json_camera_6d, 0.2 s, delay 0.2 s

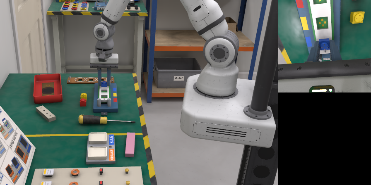R -144 -41 1489, -4 89 45, -100 0 -9, 23. Base. Camera 691, 4 -89 -45
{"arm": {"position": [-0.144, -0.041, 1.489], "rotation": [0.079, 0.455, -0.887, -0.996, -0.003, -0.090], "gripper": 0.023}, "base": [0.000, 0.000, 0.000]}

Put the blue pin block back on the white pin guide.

{"arm": {"position": [-0.144, -0.041, 1.489], "rotation": [0.079, 0.455, -0.887, -0.996, -0.003, -0.090], "gripper": 0.034}, "base": [0.000, 0.000, 0.000]}
